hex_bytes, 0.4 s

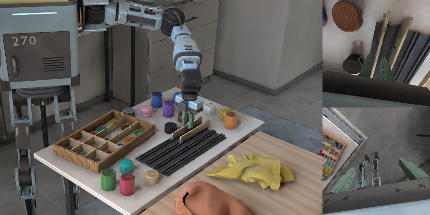R -603 655 1548, 0 100 0, -97 0 -25, 110. L 144 982 1752, 0 100 0, 75 0 -66, 22. Base. Camera 1025, 2 46 89, 100 -3 0

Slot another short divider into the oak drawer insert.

8008008008008008000008017FF860800800800CDE800800800
